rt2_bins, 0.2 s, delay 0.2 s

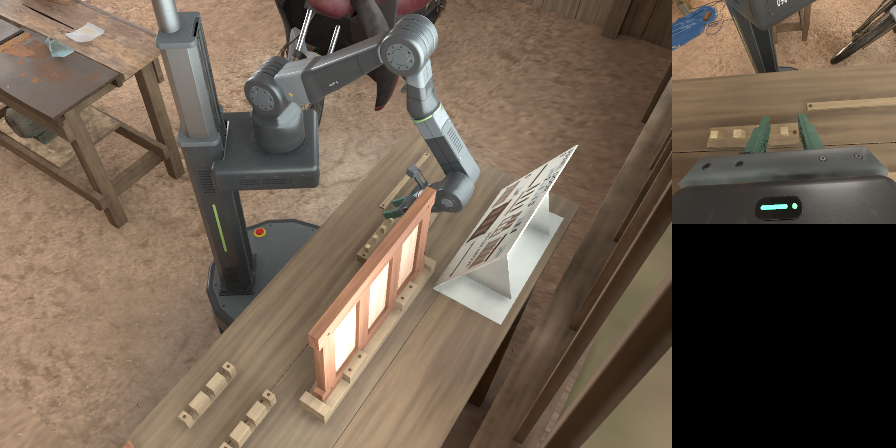R 368 -231 867, -58 42 -70, 59 81 0, 40. Base. Camera 193 -1267 2072, 1 63 -77, 100 -4 -1

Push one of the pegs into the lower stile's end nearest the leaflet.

0 129 126 115 128 128 128 186 128 128 128
